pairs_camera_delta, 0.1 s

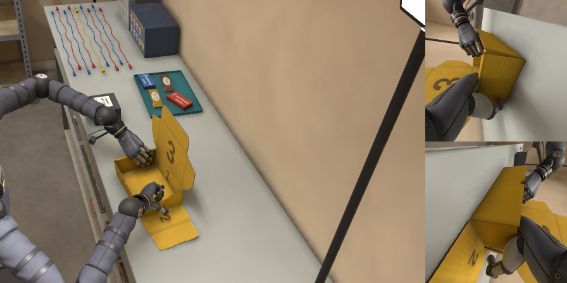R -167 213 1643, 67 32 67, -39 -62 68, 37, tips 15 11 112, 15 82 114, 6 44 74, -10 40 66, -21 39 60. L -259 75 1804, 53 51 68, -39 -57 73, 5, tips 19 -41 123, 21 -61 124, 4 -60 125, -12 -60 122, -28 -60 109. Base. Camera 1260, 10 -76 -64

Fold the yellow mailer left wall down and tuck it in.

R: position x=+1 y=+0 z=+1 rotation rx=-0.1 ry=+0.0 rz=+0.1 grip=-1 thumb thumb_x=+0 thumb_y=+0 thumb_z=-1 index index_x=-1 index_y=+0 index_z=+0 middle middle_x=+0 middle_y=+0 middle_z=+0 little little_x=+0 little_y=+0 little_z=+0 | L: position x=-3 y=+18 z=+19 rotation rx=+1.9 ry=+1.3 rz=-0.8 grip=-5 thumb thumb_x=-1 thumb_y=-16 thumb_z=-7 index index_x=-1 index_y=+6 index_z=-2 middle middle_x=+0 middle_y=+4 middle_z=-2 ring ring_x=+0 ring_y=+3 ring_z=-1 little little_x=+0 little_y=+1 little_z=+0 | base forward=+0 left=+0 turn_left=+0.0
